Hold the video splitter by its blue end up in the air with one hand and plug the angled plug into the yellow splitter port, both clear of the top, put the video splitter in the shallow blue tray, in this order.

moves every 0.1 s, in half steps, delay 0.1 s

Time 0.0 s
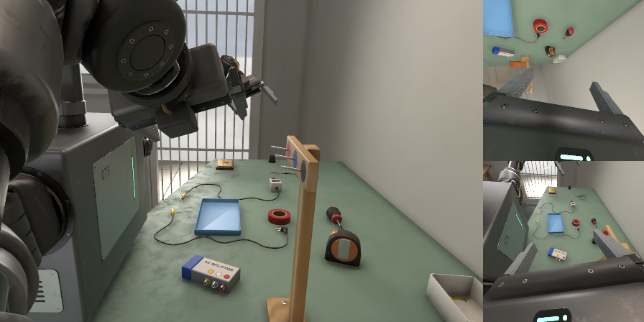C516 R487517355514545588596471500110e485530247 L516529497552554433585462536110e426529547

hold
B495500500
B483500500
B468500500
B455500500
B447500500
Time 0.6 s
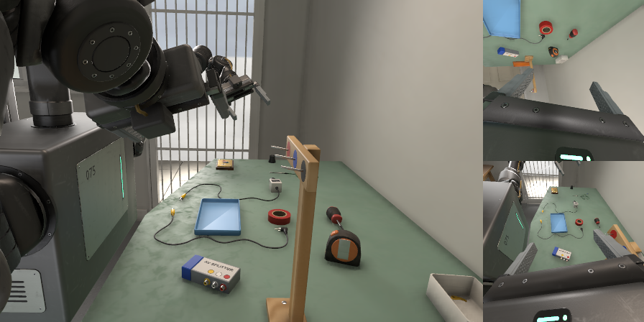C516 R475517354513545588596471501110e473530247 L504529496552554433585463536110e414528546

B445500500
B449500499
B459500499
B472500500
B488500500
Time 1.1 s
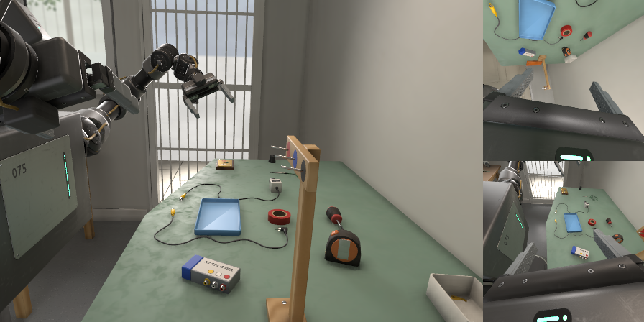C516 R450517353514545588595470500110e448530246 L479529495552553433585462536110e390529546

hold
hold
hold
hold
R500496504498502501500 L498506496
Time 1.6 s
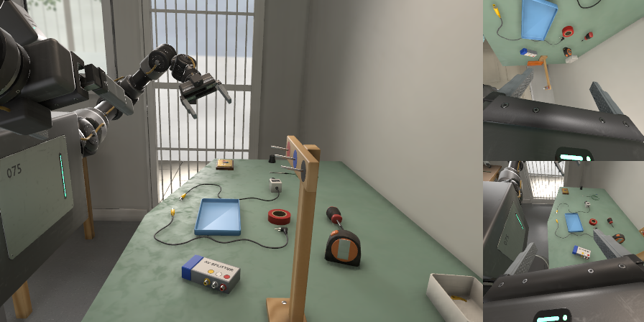C516 R450517353514545588596471500110e448530246 L479529495552554433585462536110e389528545

R506496508499504503500 L503516492499500503500
R506498508499502503500
Le496498500
R497498499 Le490490498
R502496504499502503472 L499510494500498500460e491500500
